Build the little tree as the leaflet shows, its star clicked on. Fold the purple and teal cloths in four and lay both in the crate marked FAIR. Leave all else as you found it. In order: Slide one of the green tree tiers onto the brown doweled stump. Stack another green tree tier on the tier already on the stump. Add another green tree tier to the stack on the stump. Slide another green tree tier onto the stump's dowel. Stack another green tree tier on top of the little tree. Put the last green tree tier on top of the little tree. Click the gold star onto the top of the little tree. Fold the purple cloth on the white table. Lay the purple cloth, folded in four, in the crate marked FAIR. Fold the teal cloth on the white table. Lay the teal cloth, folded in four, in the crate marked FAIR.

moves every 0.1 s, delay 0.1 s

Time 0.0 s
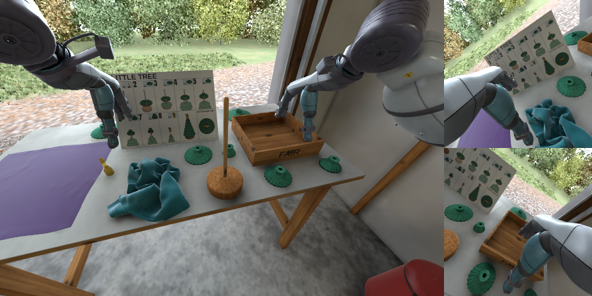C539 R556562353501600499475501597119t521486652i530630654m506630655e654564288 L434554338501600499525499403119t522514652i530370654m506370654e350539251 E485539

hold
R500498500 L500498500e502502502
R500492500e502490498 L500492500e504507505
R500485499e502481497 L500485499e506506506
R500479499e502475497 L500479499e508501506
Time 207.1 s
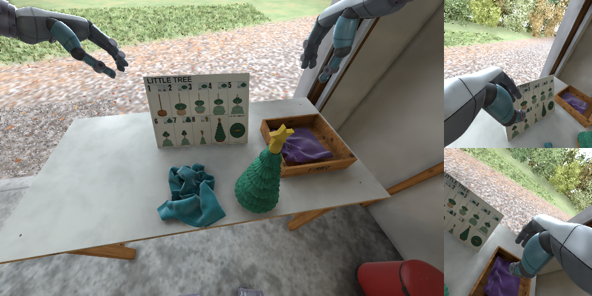C552 R565549354500600500483500599055t521520653i530595655m506596655e662525266 L427549359563577489483500402031t521468653i530416654m506416655e332525240 E500552

B475542510
B475542510
B474542510
B474543510
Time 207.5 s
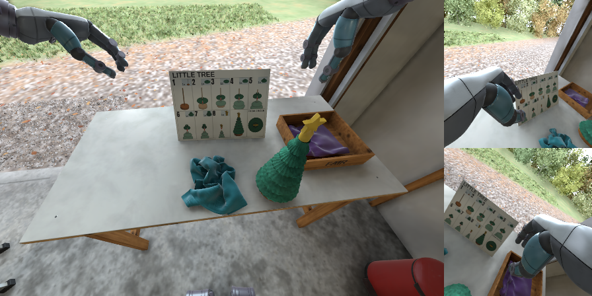C552 R565549354500600500483500599055t521520653i530595655m506596655e662525266 L427549359563576489483500402031t521468653i530416654m506416655e332525240 E500552

B474543510
B474543510
B474543511
B474542511
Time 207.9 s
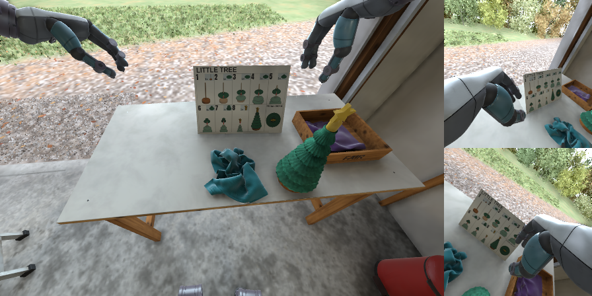C552 R565549354500600500483500599055t521520653i530595655m506596655e659525265 L427549359563576489483500402031t521468653i530416654m506416655e330525238 E500552

B475541510
B476540510
B476540509
B477539509
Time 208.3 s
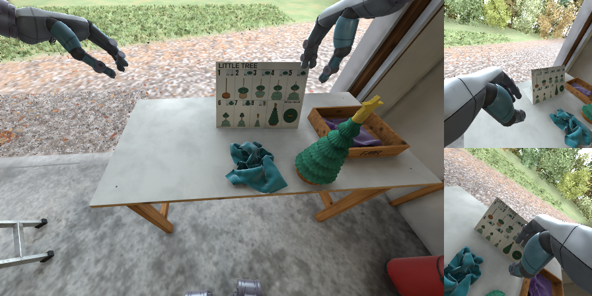C552 R565549354500600500483500599055t521520653i530595655m506596655e660525265 L427549359563576489483500402031t521468653i530416654m506416655e330525238 E500552

B478537509
B479535509
B480533508
B481532507
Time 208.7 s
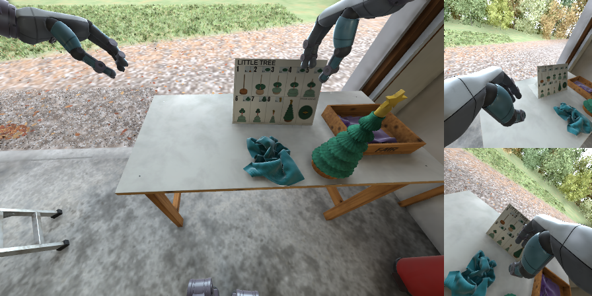C552 R565549354500600500483500599055t521520653i530595655m506596655e660525265 L427549359564576489483500402031t521468653i530416654m506416655e331525238 E500552

B482529507
B483527507
B485525507
B487523506
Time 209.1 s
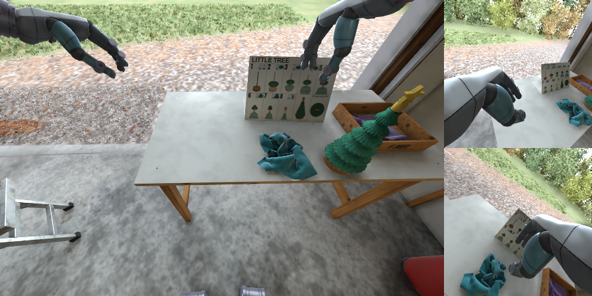C552 R565549354500600500483500599055t521520653i530595655m506596655e662525266 L427549359563576489483500402031t521468653i530416654m506416655e332525240 E500552

B488520505
B490517504
B491514503
B493512502
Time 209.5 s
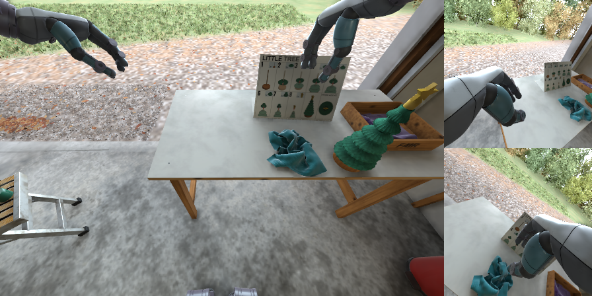C552 R565549354500600500483500599055t521520653i530595655m506596655e662525266 L427549359564576489483500402031t521468653i530416654m506416655e333525240 E500552

B495509502
B497506502
hold
hold
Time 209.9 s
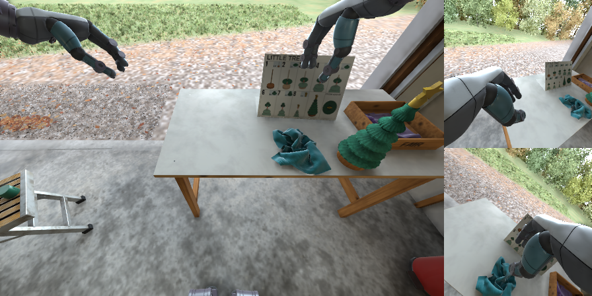C552 R565549354500600500483500599055t521520653i530595655m506596655e662525266 L427549359564576489483500402031t521468653i530416654m506416655e333525240 E500552

hold
R501500500
hold
hold
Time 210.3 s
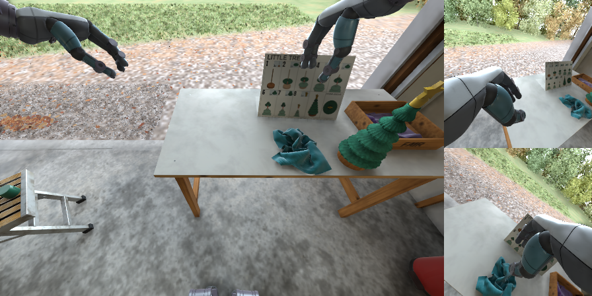C552 R565549354500600500483500599055t521520653i530595655m506596655e662525266 L427549359563577489483500402031t521468653i530416654m506416655e332525240 E500552

E497500
E482498
E463496
E454494
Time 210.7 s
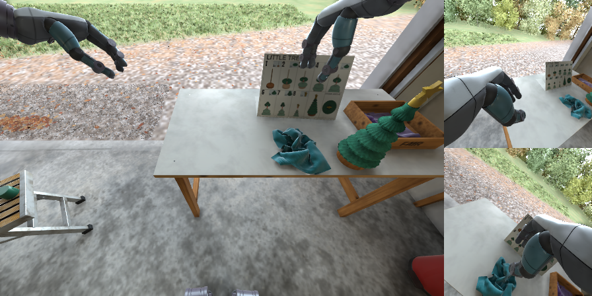C551 R558549357500600500478500597055t521520653i530595655m506596655e660525274 L420549355564577492488500401031t521468653i530416654m506416655e332525231 E497551

E463496
hold
hold
hold
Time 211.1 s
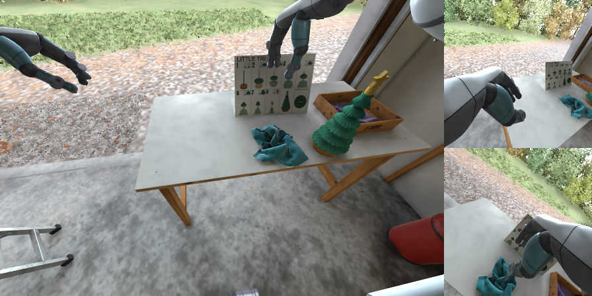C551 R542549363500600500466500594055t521520653i530595655m506596655e653525293 L406549344564577500500500400031t521468653i530416654m506416655e333525210 E490550

hold
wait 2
R500508499500501500500 L500507500
R501517497 L500514501
R501528496500502500500 L500524502
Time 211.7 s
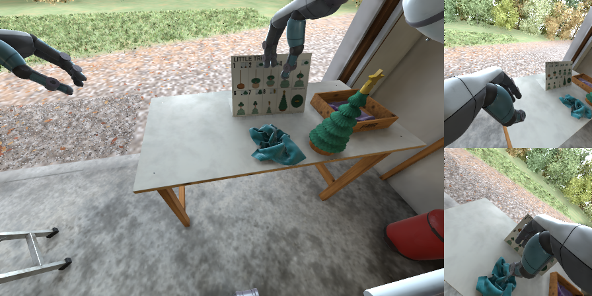C551 R542552363500600500466500594055t521520653i530595655m506596655e653526293 L405552344564577500500500400031t521468653i530416654m506416655e333526209 E490550

R501534495500503500500 L501529502
R501544493500504500500 L501536502
R502549492500504500500e507513491 L500540503
R502553491500504500500e507514491 L500541502
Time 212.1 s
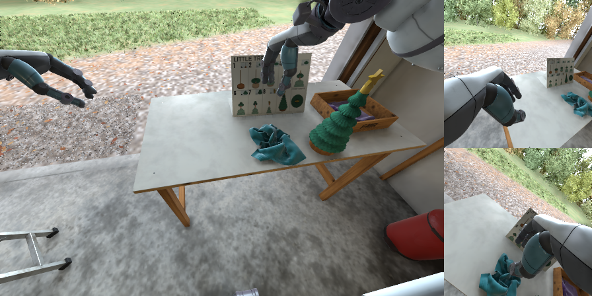C551 R542569360500600500471500596055t521520653i530595655m506596655e656532290 L405565345564576500500500400031t521468653i530416654m506416655e333529209 E490550

R502553491500504500500e505515493 L500537502
R502554492500504500500e503516495 L500531501
R502554492500504500500e502515496 L500525501
R502553492500504500500 L500517501
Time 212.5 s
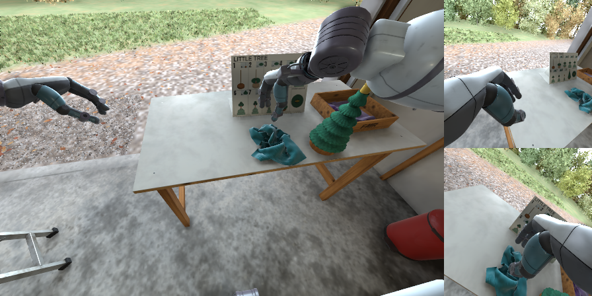C551 R543587357500600500476500597055t521520653i530595655m506596655e657538288 L405577345564576500500500400031t521468653i530416654m506416655e333531210 E490550

R502552491500504500500 L500513500
R502550492500504500500 L500507500500501500500
R501546494500503500500
R501540496500502500500e499511501
